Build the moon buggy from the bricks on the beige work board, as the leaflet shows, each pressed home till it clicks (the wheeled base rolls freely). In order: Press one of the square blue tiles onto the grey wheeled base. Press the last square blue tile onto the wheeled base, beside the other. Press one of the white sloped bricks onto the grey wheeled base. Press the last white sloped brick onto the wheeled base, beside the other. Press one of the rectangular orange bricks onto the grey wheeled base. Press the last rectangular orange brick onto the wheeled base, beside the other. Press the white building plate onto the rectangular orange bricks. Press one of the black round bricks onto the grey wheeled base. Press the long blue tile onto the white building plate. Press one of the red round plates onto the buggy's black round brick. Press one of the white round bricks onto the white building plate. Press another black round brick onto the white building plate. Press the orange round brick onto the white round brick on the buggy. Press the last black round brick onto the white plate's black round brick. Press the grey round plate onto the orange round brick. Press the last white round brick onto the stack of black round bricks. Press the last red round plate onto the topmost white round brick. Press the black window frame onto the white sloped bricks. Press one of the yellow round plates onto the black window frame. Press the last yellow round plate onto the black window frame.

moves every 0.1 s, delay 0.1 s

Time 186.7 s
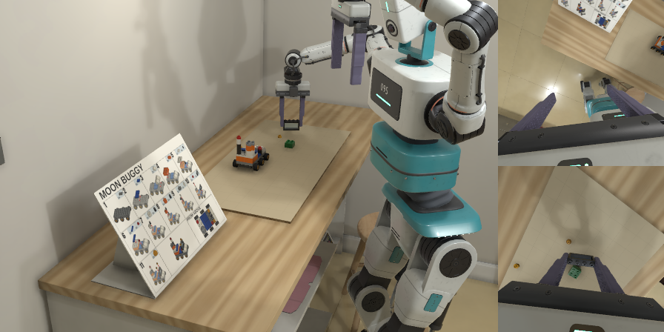C525 R533710805500600500600500499063e605624794 L553601602500600500481500598128e608563561

R460494448500514500500e467509501
R461496448499514500500
R460495448499514501500
R462497449500514501500
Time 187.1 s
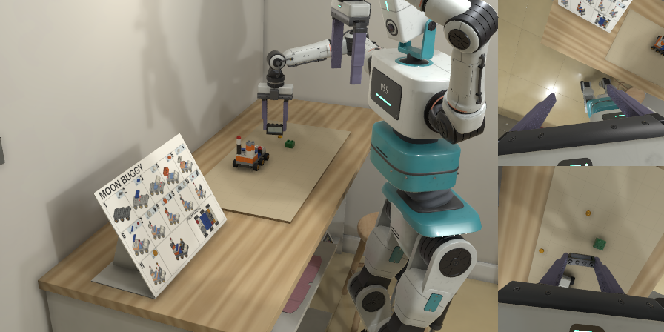C525 R518708785501600500598499480063e593627794 L553601602500600500481500598128e608563560

R466497454500513500500
R471496461499511500500
R479497473499507501500
R487498484500504501500
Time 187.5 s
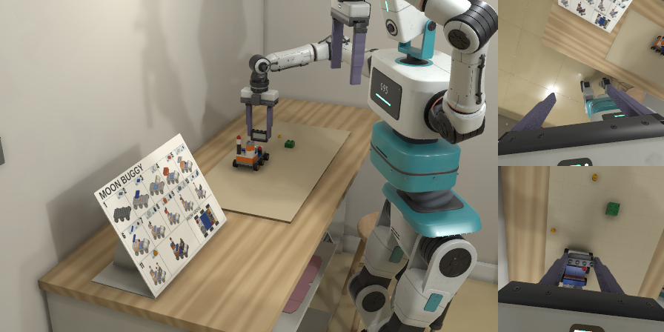C525 R503707765500600500593500462063e573631789 L553601602500600500481500598128e608563560

R495499493
hold
R500500500
hold
hold
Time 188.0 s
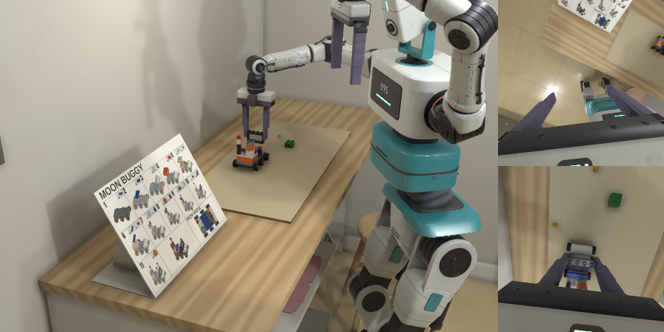C525 R501706763500600500592500461063e572631789 L553601602500600500481500598128e608563560

R501502501
R501503501
R500504501
R500505500
R500505499
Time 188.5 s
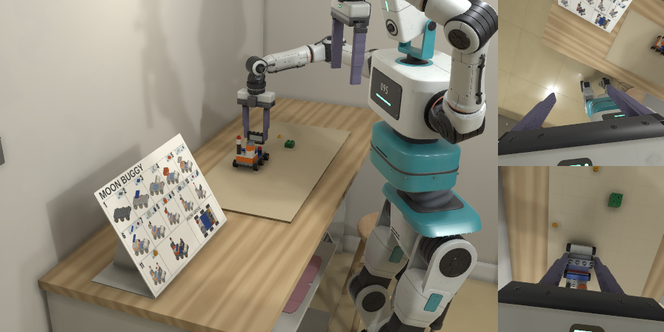C525 R501708763500600500592500461063e572632789 L553601602500600500481500598128e608563560

R499504499
R499503499
R500502499
R500502500
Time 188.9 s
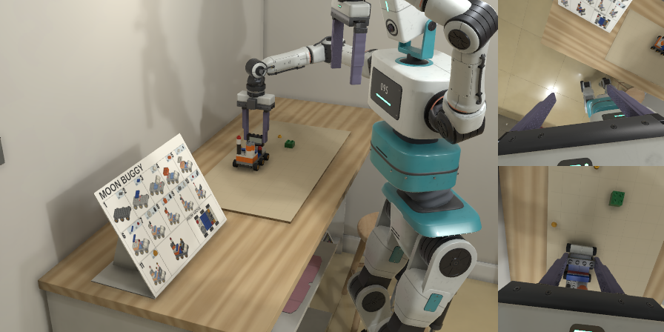C525 R501709763500600500592500461063e571632788 L553601602500600500481500598128e608563560

R500503500
R500505500
R500507500
R500510500
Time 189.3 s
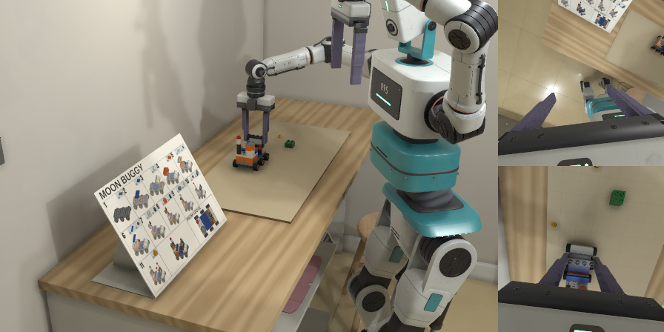C525 R501710763500600500592500461063e571632788 L553601601500600500481500598128e608563560

R500512501
R501510501
hold
hold
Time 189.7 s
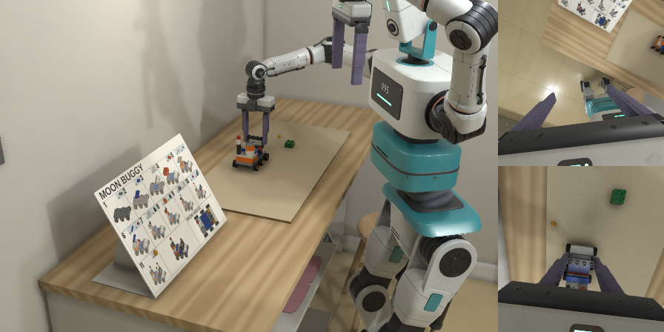C525 R501711762500600499592500461063e571632788 L553601601500600500481500598128e608563560

R501505502
R501501502500500500510
R501500501500500500509
hold
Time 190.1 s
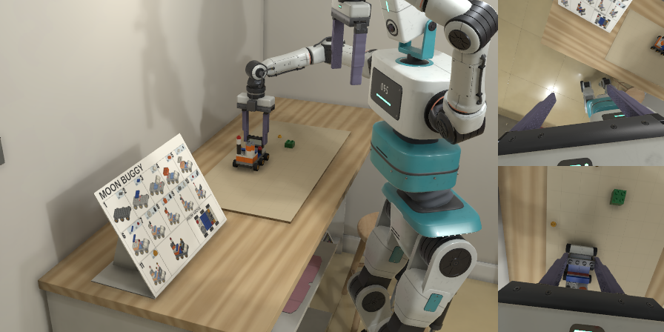C525 R501711763500600499592500461063e571632788 L553601602500600500481500598128e608563560

hold
R499498500
R499489500
R500480500
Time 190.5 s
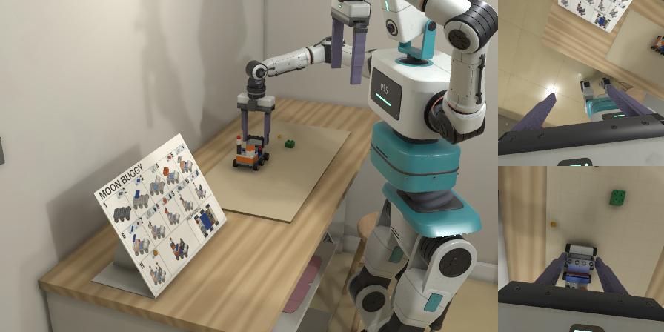C525 R501711763500600500592500461072e571632788 L553601602500600500481500598128e608563560

R501479501
R501482505
R501488515
R501496527500500499493
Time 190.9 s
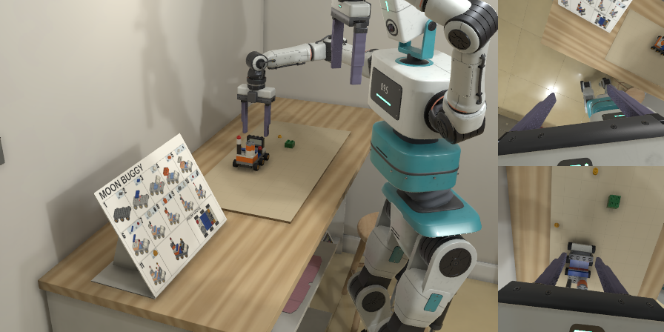C525 R501702764499600500592500461072e572631789 L553601602500600500481500598128e608563560

R496513541
R488530550
R477537545
R470535534501500501493
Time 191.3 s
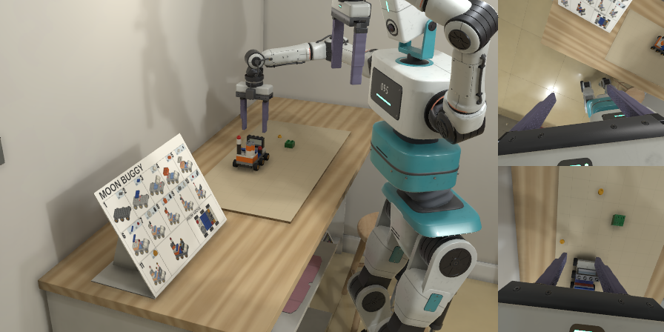C525 R498709783501600499592498461065e570633788 L553601602500600500481500598128e608563560

R475527522
R484518512502500501493
R492509505
R497503501501500501493
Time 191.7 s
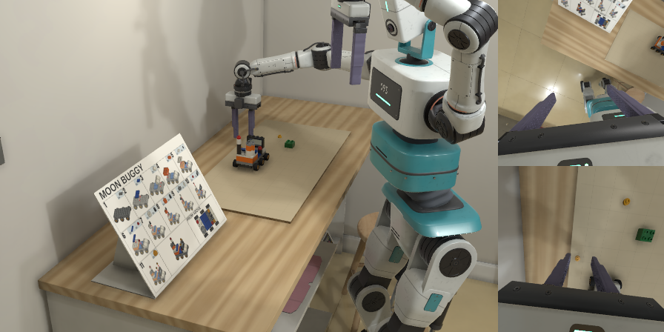C525 R489720791501600499592499461051e561637783 L553601602500600500481500598128e608563560

hold
R500500500500500500493
hold
R499500500500500500493
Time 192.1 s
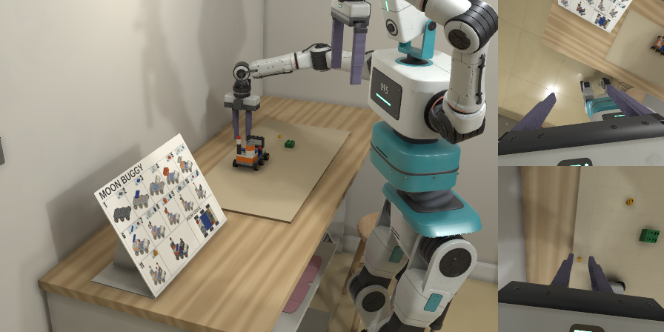C525 R489720791500600500592499461037e561637783 L553601602500600500481500598128e608563560

hold
R500500500500500500493
hold
R500500500500500500493
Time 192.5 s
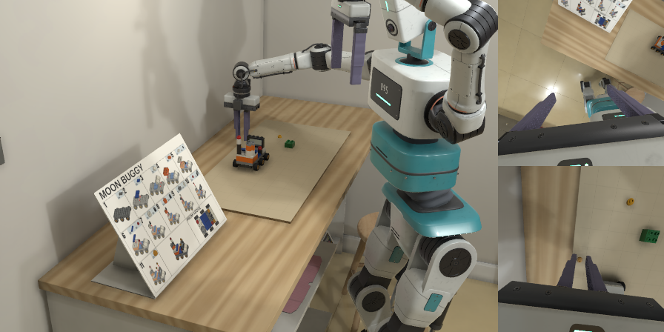C525 R488720791500600500592499461023e561637783 L553601602500600500481500598128e608563560

hold
R500500500500500500497
R499500499
R498500498
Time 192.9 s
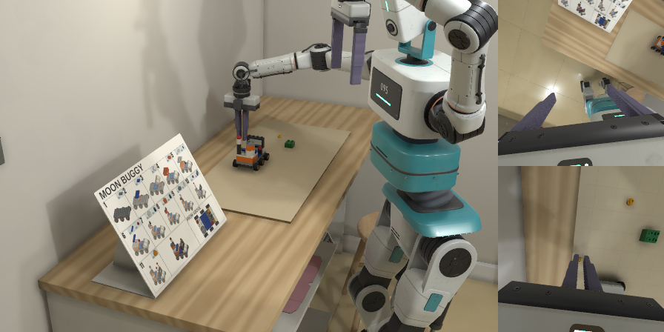C525 R488720791500600500592499461013e561637783 L553601602500600500481500598128e608563560

hold
hold
hold
R499504497e498497499
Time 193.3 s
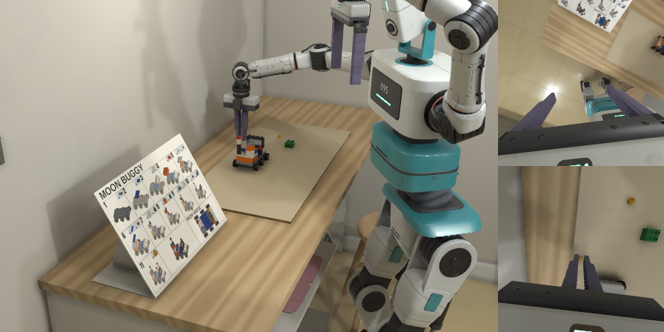C525 R488720791500600500592499461013e561637782 L553601602500600500481500598128e608563560

R498509495
R497511494500500501500
R498512495
R498509497
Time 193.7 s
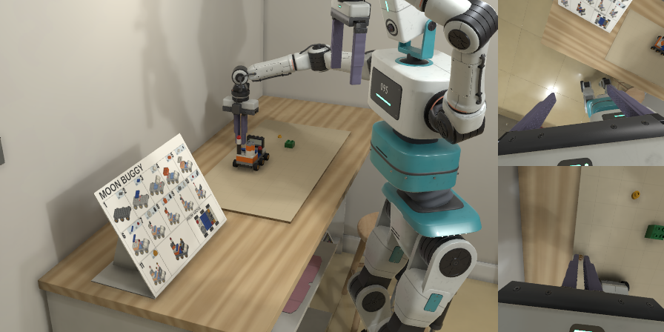C525 R487724789500600500592500461013e560637782 L553601602500600500481500598128e608563560

R499507499
R500505500
R500504500
hold
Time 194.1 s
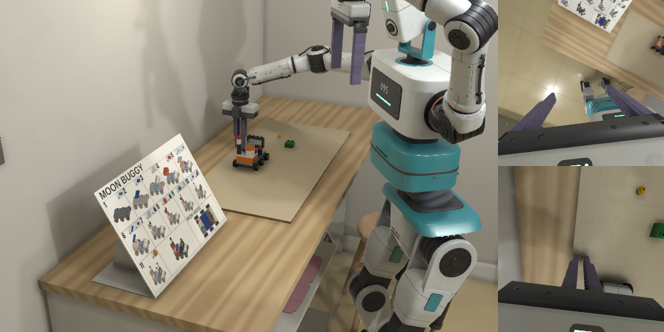C525 R487726788500600500592500461013e559638781 L553601602500600500481500598128e608563560

hold
R500502500500500500497
hold
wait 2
R501502500500500499497
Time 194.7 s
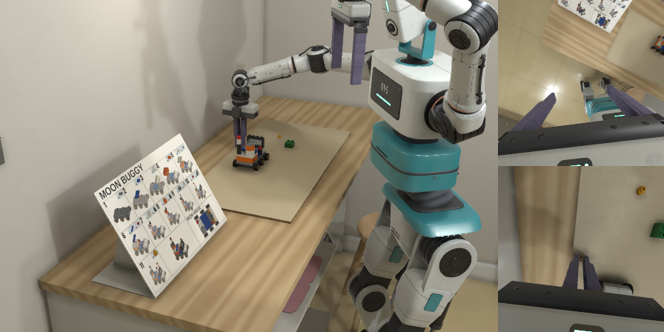C525 R487726788499600500592501460010e559639781 L553601602500600500481500598128e608563560

hold
hold
hold
R504493497
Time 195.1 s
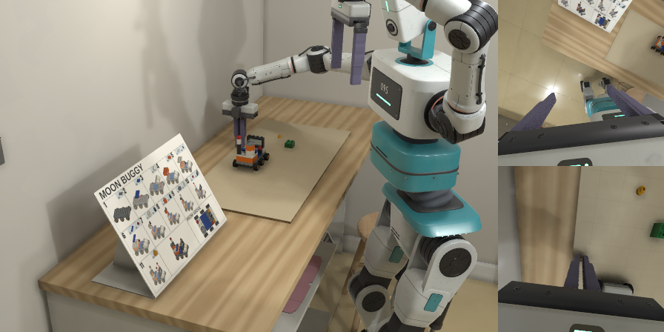C525 R486726788500600500592500460009e558639781 L553601602500600500481500598128e608563560

R509482494
R516467489
R522457482
R520452472
